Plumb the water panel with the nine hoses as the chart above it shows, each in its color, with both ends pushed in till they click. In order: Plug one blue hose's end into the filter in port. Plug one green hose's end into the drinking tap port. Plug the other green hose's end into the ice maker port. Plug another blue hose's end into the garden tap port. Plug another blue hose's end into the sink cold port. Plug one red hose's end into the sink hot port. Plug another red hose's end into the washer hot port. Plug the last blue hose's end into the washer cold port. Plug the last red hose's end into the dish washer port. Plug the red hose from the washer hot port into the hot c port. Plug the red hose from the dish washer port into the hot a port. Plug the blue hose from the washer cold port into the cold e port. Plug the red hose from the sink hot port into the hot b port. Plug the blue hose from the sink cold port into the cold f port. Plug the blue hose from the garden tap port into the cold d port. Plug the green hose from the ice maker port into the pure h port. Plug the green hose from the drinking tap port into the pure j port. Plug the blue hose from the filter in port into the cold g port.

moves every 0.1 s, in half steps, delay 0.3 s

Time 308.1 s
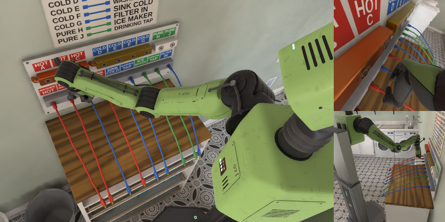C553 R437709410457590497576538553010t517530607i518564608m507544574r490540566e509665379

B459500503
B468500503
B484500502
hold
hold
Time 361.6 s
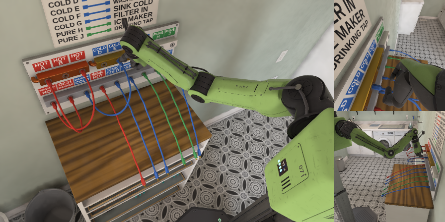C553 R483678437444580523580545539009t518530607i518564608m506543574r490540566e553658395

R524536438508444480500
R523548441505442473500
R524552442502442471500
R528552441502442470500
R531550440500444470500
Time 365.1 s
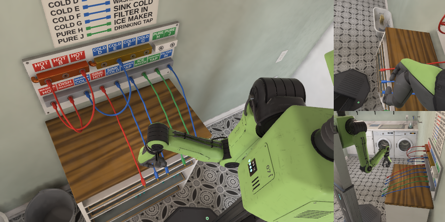C553 R514727348557582497419557516009t518530607i518564608m506543574r490540566e575694351

R509498501
hold
hold
hold
hold
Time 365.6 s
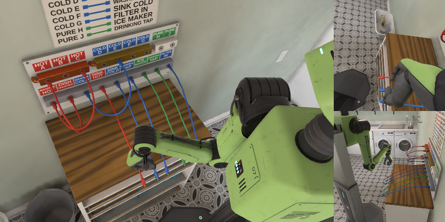C553 R512726347556583498418556514009t518530607i518564608m506543574r490540566e573694351

hold
hold
hold
R495526510504490516500t500498500i500502500
R495548521505478532500
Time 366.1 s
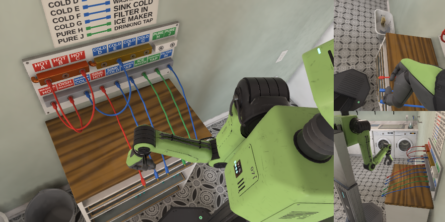C553 R511726347556583498418556514009t518530607i518564608m506543574r490540566e573694351

R500554523507474538500
R504548522507474538500
R504546518507474538500
R502542512507474538500
R506540500507474536500
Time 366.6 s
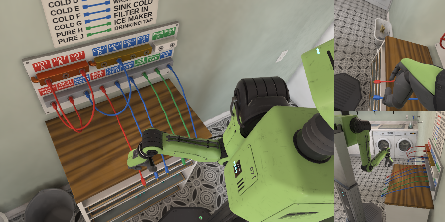C553 R509736351538592508407538503012t517528607i518566608m506544574r490540566e587692355

R510538486504476535500
R512542468501476533500
R511546460506474530500
R503550478519466519500
R494548500530460506500
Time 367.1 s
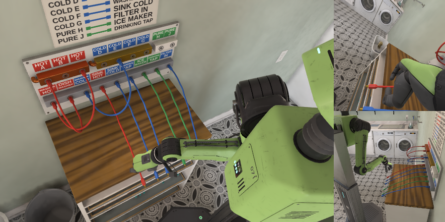C553 R510747351504598518402507482012t518528607i518566608m506544574r490540566e605687354

R490532508523472500500
hold
hold
R502498499500500500500
R501502502499500503500
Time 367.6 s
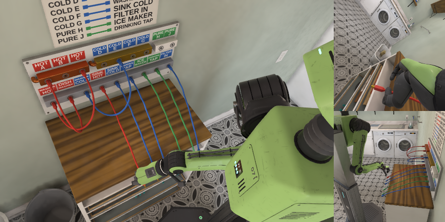C553 R509758349487594532410502457012t518528607i518566608m506544574r490540566e605687350

R497520514498504511500
R492538526495508517500
R489538527497506514500
R487528522
R490518512
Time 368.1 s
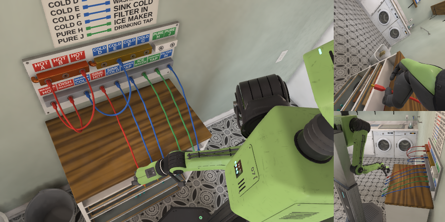C553 R508760351483593532409497459012t518528607i518566608m506544574r490540566e605687352

R496512506
R499506503
R499502503
Rt500504500i500496500
Rt500505500i500495500
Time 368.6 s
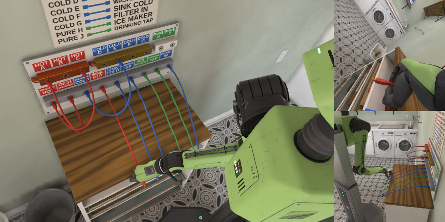C553 R506766355479593531408492461012t518528607i518566608m506544574r490540566e602688354

Ri500495500
Ri501495500
Rt500501500i501495500
Rt500502500i501495500
Rt500503500i500495500
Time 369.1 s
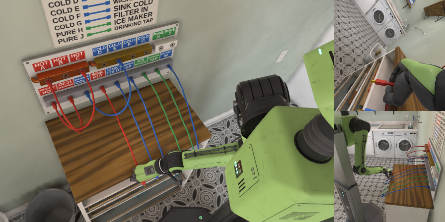C553 R506766355479592532408493461005t518532607i518561608m506543574r490540566e601688354

Rt500503500i500495500
Rt500503500i500495500
Rt500504499i501495499
Rt500504499i500499499
Rt500504497i501494497
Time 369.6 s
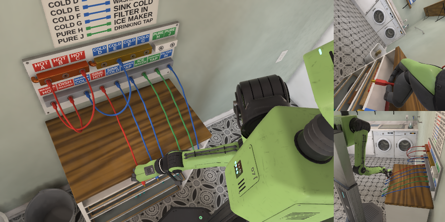C553 R506766355479592532408493461000t517535607i519555609m506543574r490540566e601688355

Rt502514491i503485490m500500498r500501498
Rt503522484i505478483m500500497r500500497
R500500500t504525482i506477481m500500497r500500497
R500494500497502497500m500500497r500500497
R502484499496504495500t503524483m500500497r500500497
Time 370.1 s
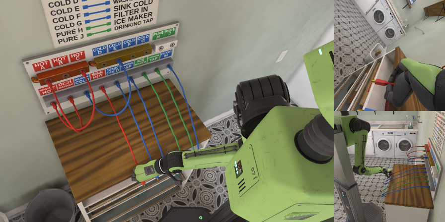C553 R506766355479592532408493461000t518536606i519553608m506544573r490541564e601688355

R500472500494506496500m500500497
R498466501494508494500m500500497r500501497
R498460501493510492500m500500497
R499460503494510494500m500500497r500501497
R501474502495506498500m500500497
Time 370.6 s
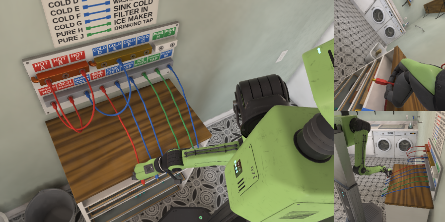C553 R506762355483594530407494464000t518537606i519553608m506544568r490540560e602688356

Rr500501498
Rm500501498
Rr500501499
hold
R496494501497502499500
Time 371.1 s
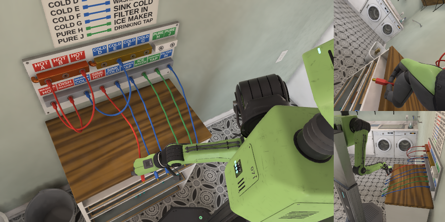C553 R506756356488596527405496470000t518537606i519553608m506544564r490542556e603687357

R489468506489516498500
R480440509478532497500
R474422511471540498500
R474416509470544500500
R472412510468548501500
R469412509469550503500
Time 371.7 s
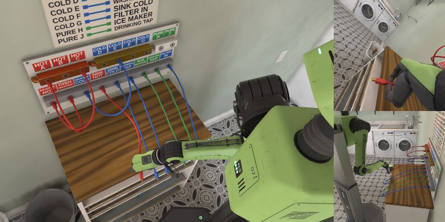C553 R503747357492598517401495485000t518537606i519553608m506545563r490543556e602687361

R465414508470550505500
R460416508469550507500
R455420510469552507500
R451426511469552509500
R445430513469552509500
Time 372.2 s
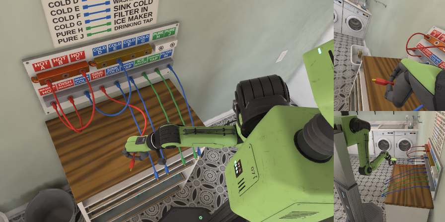C553 R495724358492599492405495531000t518537606i519553607m506545563r490543556e593688370

R443432512468550512500
R440434515469550513500
R440436517469550513500
R439440520468550512500
R438442522468550512500
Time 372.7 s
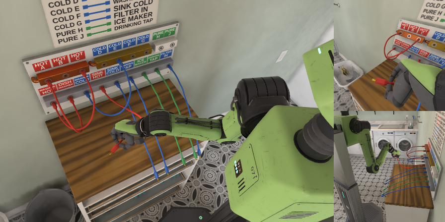C553 R480704360473592471431502572000t518537606i519553607m506545563r490543556e575690373

R439448526470550511500
R441454530469552509500t504524483
R440462534469552507500
R439468537470552506500
R440474541472552504500
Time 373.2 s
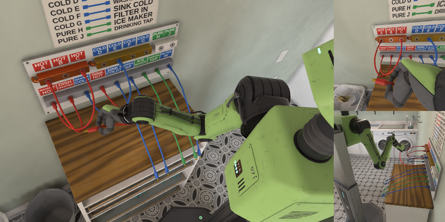C553 R463689366448578464469522592000t517537606i519553607m506545563r490543556e554688373

R443480544471554502500
R447488547473554497500
R453496551475554494500
R460504555478556491500
R467510556478556487500
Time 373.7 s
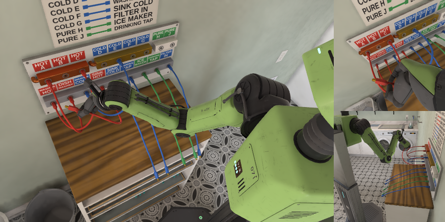C553 R446681376430566474513547587000t517537606i519553607m506545563r490543556e534680373

R475518560481556481500
R482522562484552478500
R486522562488544479500
R488518560491536480500
R490512548494522483500
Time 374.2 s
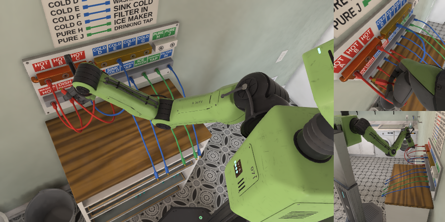C553 R436684392431572497558558557000t517537606i519553607m506545563r490543556e518668374

R491506535496512489500
R497504520
hold
hold
hold
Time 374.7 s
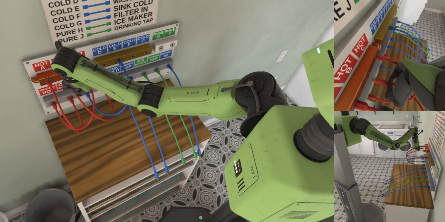C553 R434689405443582506577551537000t517537606i519553607m506545563r490543556e509658377

hold
R500496500499500498500
R501492502
R499492504
R498496505
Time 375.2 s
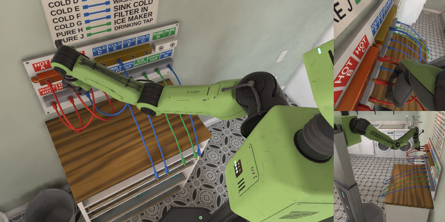C553 R434689406443582506577551537000t517537606i519553607m506545563r490543556e509658377

R497500503
R497500503
R496500506
R495500508
R495500508
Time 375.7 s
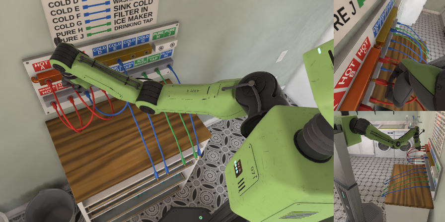C553 R433688407443582506578551537000t517537606i519553607m506545563r490543556e508656377

R495498508
R493500511
R493500511501500502500
R493500509
R495502508
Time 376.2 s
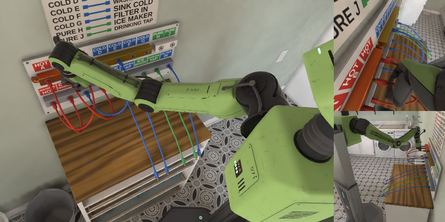C553 R432687409443582506578551537000t517537606i519553607m506545563r490543556e507654378

hold
hold
R494504506
R490508508
R488508513498500501500
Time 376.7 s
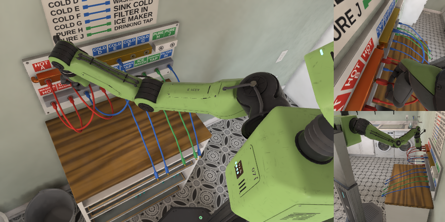C553 R432687409443582506577551537000t517537606i519553607m506545563r490543556e507654378

R483504519
R483504523
R484504527
R483508530
R483508530499500503500
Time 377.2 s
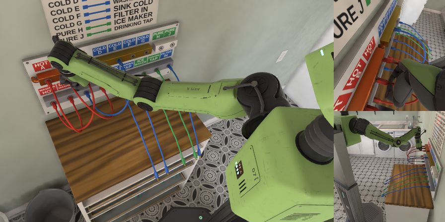C553 R430688410443582506577552537000t517537606i519553607m506545563r490543556e506652378

R486502526
R487496524
R487496524
Ri506476482
hold
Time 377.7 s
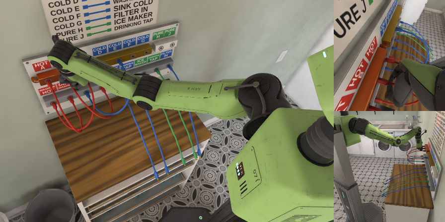C553 R430689411442581506577552537000t517537606i519554608m506545563r490543556e506652378

hold
R495498508500500500500i506476481
R502500493
R502502493t504517489i504483488m500499502r500499502
Rt502504497i501498496m500500505r500499505
Rt501494502i499509500m500499508r500497507
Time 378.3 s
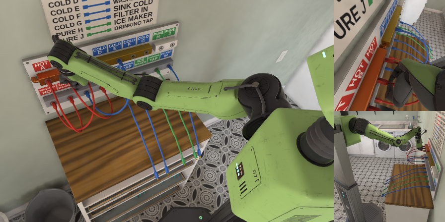C553 R430688410442581506577552537000t517537606i519554608m506545563r490543556e507654378

R497500497t501493501i499511500r500498507
R497500499t501492501i498511500r500499505
Rt500496499i499504500m500500502r500500503
Rt500499499m500500503
R501498497t500501500
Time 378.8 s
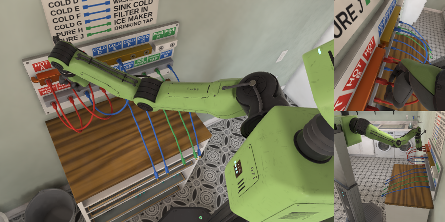C553 R430689410442581506577552537007t517531607i518562608m506544571r490540564e507654378

R508490497i500499500
R515480499502500499500
R522470501504500499500
R527466499504500499500
R529464498510498509500
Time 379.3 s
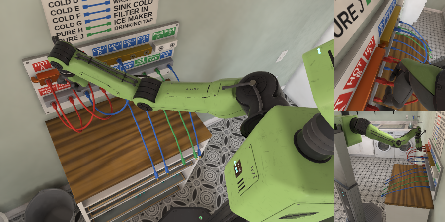C553 R431687409442581506577552537009t518530606i518564608m507543574r490540566e507654378

R525468498515496518500
R516482498511496513500
hold
hold
hold
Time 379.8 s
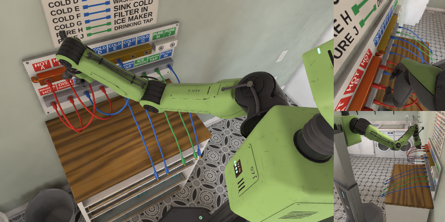C553 R437679409436576512572554543009t518530607i518564607m507544574r490540566e514661381

B500500501
B499500508
B499500523
R499498496 B498500540
B497500554
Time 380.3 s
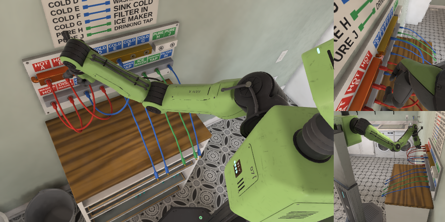C553 R437679409436576512572554544009t518530607i518564607m507544574r490540566e514661381

R498500494500500500500 B496500564
B496500570
R502500499 B496500571
B496500569
R500500500 B496500562
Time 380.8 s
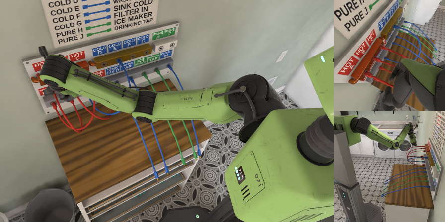C553 R422679380435576500563554556009t518530607i518564607m507544574r490540566e501661364

B496500551
B497500537
R501498502 B498500521
R501498504 B495500507
R499500504 B485500503
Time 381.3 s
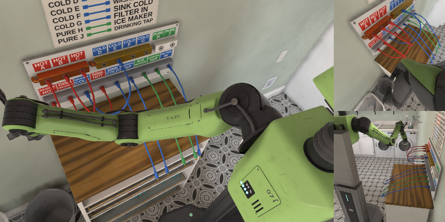C553 R411679341436576486549554568009t518530607i518564607m507544574r490540566e492661345

B471500508
B458499518
B448499524
B442498525
B439498525
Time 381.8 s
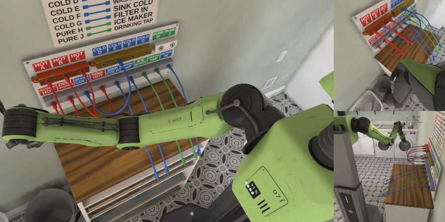C553 R416680341437576485548554569009t518530607i518564607m507544574r490540566e501661348

B442497524
B448498521
B459498516
B471498510
B486498505
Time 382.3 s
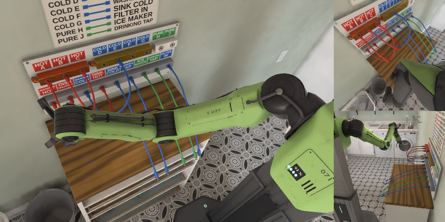C553 R443678342438576480542554573009t518530607i518564607m507544574r490540566e526661354

B496498494
B498498480
R496502501500500500500 B496498465
B493499451
B491499440
